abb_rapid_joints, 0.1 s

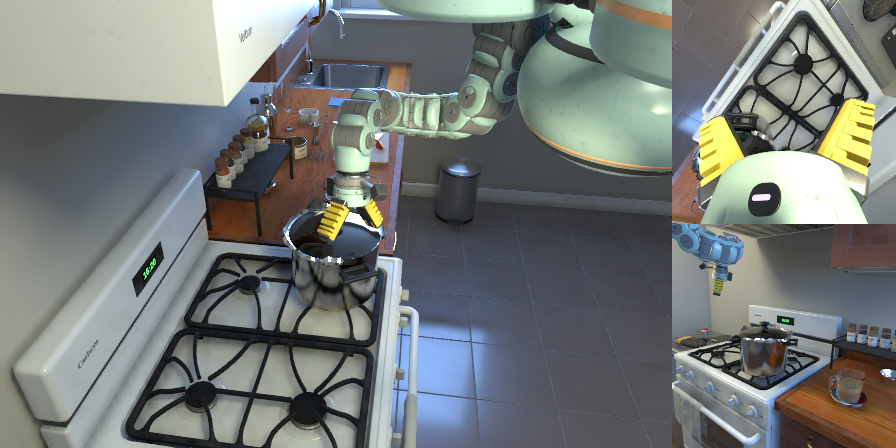R joints -81 6 34 30 -94 34 -73, 294 319 377, -21 16 -96, -9 98 18, 87. Torso joints 1029. Camera -376 854 971, 67 -50 -55, -60 -80 0
MoveAbsJ [-80.8,5.9,33.6,29.6,-93.5,34.4,-73.5], vmax, fine, tool0;
g_MoveTo 87.0;
Set_torso [1028.9];

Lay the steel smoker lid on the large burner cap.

! wait
